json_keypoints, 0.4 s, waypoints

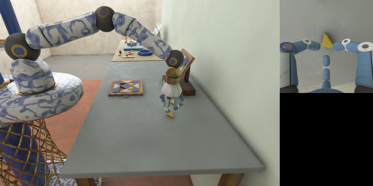R 653 -2 35, 0 0 -100, 54 -84 0, 31, tips 0 -23 133, 20 12 133, -20 11 133. Base. Camera 505 -609 470, 1 87 -49, 100 -1 -1
{"arm": {"points": [652.5, -2.3, 155.5, 639.1, 19.1, 35.5, 666.4, -23.5, 35.5], "thumb": [0.0, -23.3, 132.8], "index": [20.2, 12.0, 132.9], "middle": [-20.1, 11.4, 132.5]}, "base": [0.0, 0.0, 0.000]}

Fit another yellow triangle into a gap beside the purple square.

{"arm": {"points": [652.9, -1.8, 124.1, 639.5, 18.5, 3.8, 667.6, -23.8, 4.3], "thumb": [0.0, -23.8, 133.4], "index": [20.2, 12.1, 132.8], "middle": [-19.6, 11.4, 132.9]}, "base": [0.2, 0.0, 0.000]}
